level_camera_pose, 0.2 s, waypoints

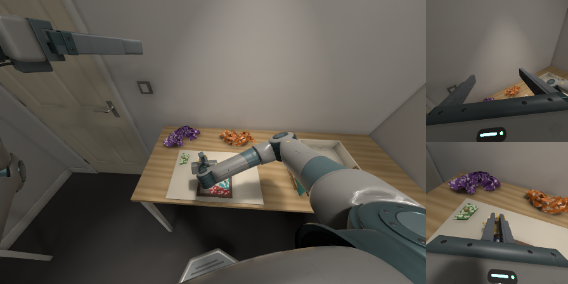R -59 680 514, -13 55 83, 99 1 15, 12. L -217 79 371, 48 24 84, 87 -2 -49, 128. Camera 1637, 0 73 69, 100 0 0
R485670378487555583599501515012 L446520343548524584587498451128

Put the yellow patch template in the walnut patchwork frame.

R488670375469554578593501536003
